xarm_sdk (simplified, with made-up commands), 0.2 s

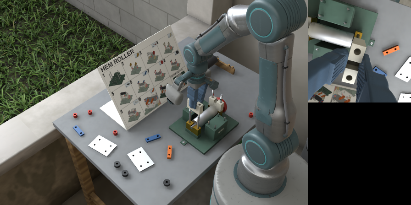R 380 -20 198, 0 1 -100, -9 100 1, 19. Base. Camera -291 669 1189, 56 -42 -72, -62 -78 -3
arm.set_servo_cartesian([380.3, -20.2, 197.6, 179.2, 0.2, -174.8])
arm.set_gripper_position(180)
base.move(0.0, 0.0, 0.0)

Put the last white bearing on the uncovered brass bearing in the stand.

arm.set_servo_cartesian([380.4, -19.4, 191.4, 179.2, 0.2, -174.8])
arm.set_gripper_position(0)
base.move(0.0, 0.1, 0.0)
